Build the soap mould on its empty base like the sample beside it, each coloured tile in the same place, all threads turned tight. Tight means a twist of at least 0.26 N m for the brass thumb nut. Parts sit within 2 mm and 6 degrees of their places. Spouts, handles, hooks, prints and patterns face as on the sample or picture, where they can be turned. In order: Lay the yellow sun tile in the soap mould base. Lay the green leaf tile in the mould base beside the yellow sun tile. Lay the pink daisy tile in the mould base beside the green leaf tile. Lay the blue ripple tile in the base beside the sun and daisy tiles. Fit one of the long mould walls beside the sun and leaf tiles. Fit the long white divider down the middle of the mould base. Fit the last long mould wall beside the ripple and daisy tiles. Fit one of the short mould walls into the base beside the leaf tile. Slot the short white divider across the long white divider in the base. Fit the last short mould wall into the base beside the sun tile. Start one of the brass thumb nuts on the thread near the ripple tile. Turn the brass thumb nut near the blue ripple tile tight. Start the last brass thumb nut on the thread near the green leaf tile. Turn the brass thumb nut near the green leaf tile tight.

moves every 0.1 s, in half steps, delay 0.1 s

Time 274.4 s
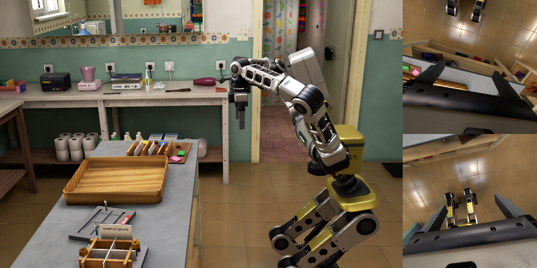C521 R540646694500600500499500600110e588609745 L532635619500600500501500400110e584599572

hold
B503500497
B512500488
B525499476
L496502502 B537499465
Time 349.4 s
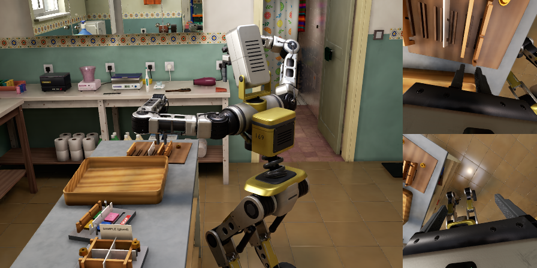C521 R537624762500600500576500566110e607587758 L447689711500600499599500486025e435636640

L520516560
L509526531503500500500
L502520510
hold
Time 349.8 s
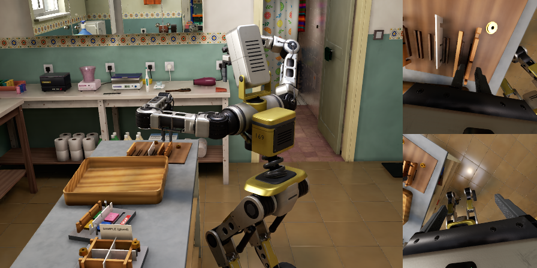C521 R537624762500600500576500566110e607587758 L451692724500600499599500487025e437638654

hold
hold
L501514501
L503528503
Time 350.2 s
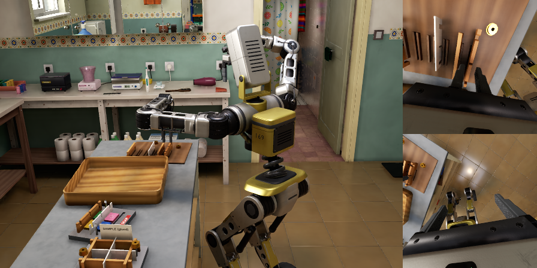C521 R537624762500600500576500566110e607587758 L451693724500600500599500487025e437638654

L503536503
L500536500
L501532499
L500526500
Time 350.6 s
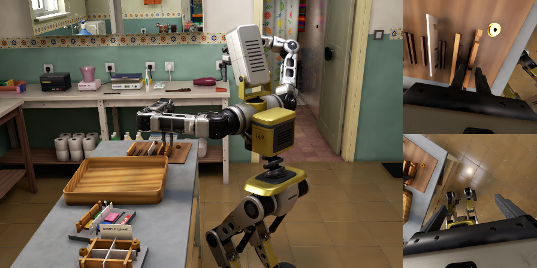C521 R537624762500600500576500566110e607587758 L452701725500600500599500487025e437642654

L500514500
hold
hold
L500500500500500500482
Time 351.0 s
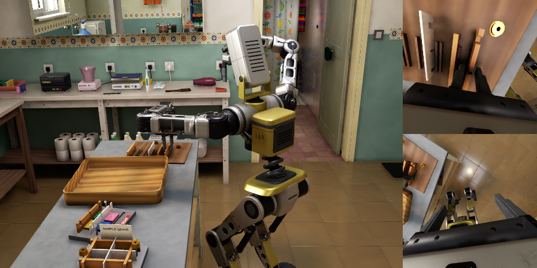C521 R537624762500600500576500566110e607587758 L452704725500600500599500487025e437643654

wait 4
L500500500500500500497
L500500500500500500504
hold
hold
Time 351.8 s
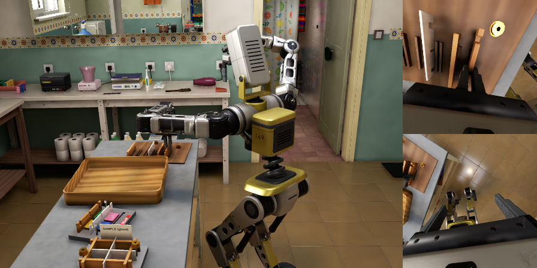C521 R537624762500600500576500566110e607587758 L452704725500600500599500487008e437643654

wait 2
L500478500
L500454497
L495432482
L489422462e495460465
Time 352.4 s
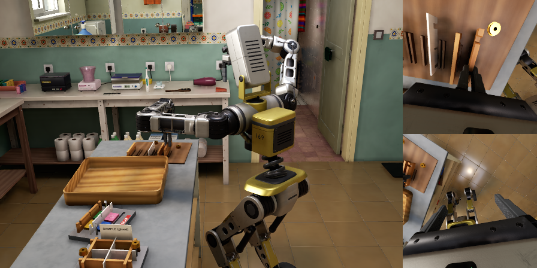C521 R537624762500600500576500566110e607587758 L452697724500600500599500487009e437641654

L484436435
L479462411500502500500
L476486397500504500500
L476496397
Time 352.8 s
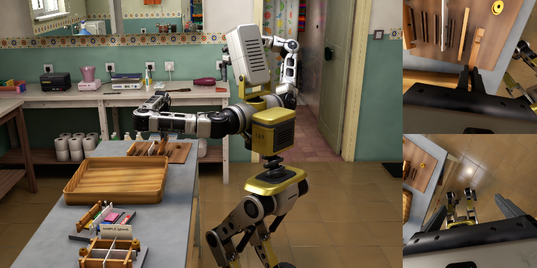C521 R537624762500600500576500566110e607587759 L448686709500600501599500486008e436635640

L476498397497502500500
L475500396497504500500
L476500395
L476500395499502499500
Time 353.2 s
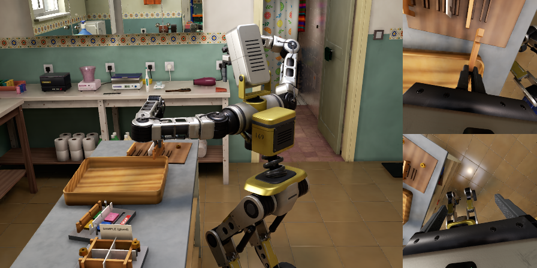C521 R537624762500600500576500566110e607587759 L442685683500600500599500483008e440638611

L475500396499504499500
L475500396
L475500396500502500500
L476500397500502500500
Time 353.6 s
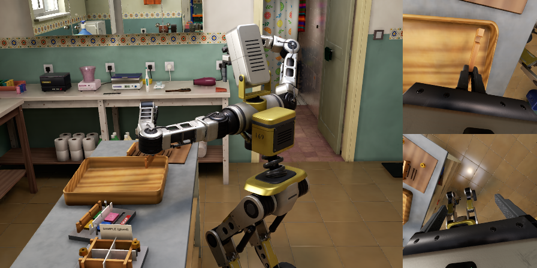C521 R537624762500600500576500566110e607587759 L436685660500600500598500481008e451641590

L476500397499504501500e568518432
L475500396e566522442
L475500396500502500500
L475500396500502500500
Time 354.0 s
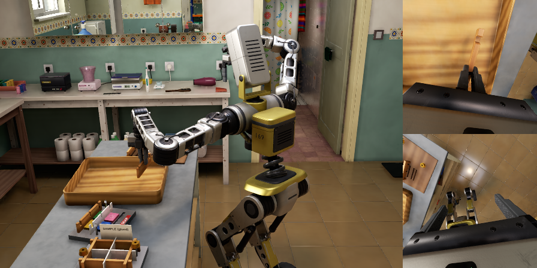C521 R537624762500600500576500566110e607587759 L431685638500600501598500479008e466646576

L476500397499504499500
L476498397e556486467
L475500396499504501500e554472472
L475498396e548486479
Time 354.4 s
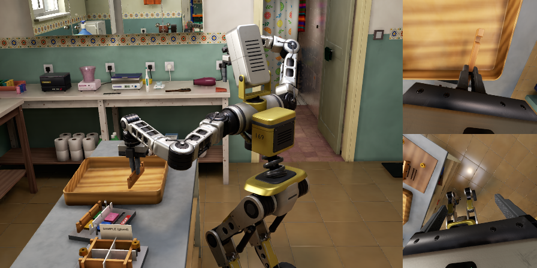C521 R537624762500600500576500566110e607587759 L426686618501600500597499477008e476645570

Re500498500 L475498396499502501500e541484483
L476500397500504500500e534480488
L476500397
L475500396499504501500
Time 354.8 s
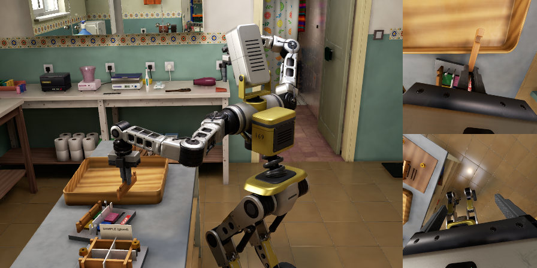C521 R537624762500600500576500566110e607587759 L421685595500600501597500475008e486641566

L475500396
L476502397
L478510402499502499500e492502503
L479522414499504499500e485510505
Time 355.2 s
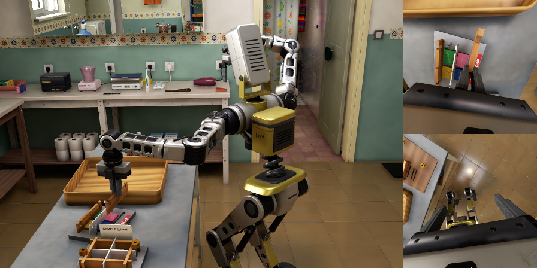C521 R537624762500600500576500566110e607587759 L416686572500600500596500473008e488639566

L487540449
L494552483
L497544500
L499528501
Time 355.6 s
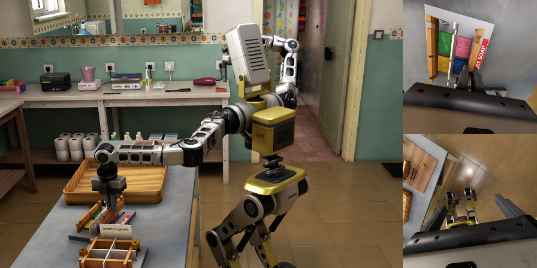C521 R537624762500600500576500566110e607587759 L414695563500600500596499472008e485641566

L500512503
hold
hold
hold
L501508499
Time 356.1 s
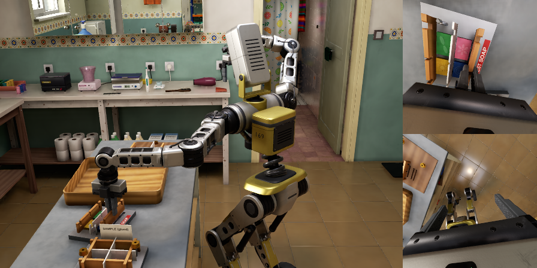C521 R537624762500600500576500566110e607587759 L414697563500600500596500472008e486642566

L501516499
L500516500
L500514500
L500514500
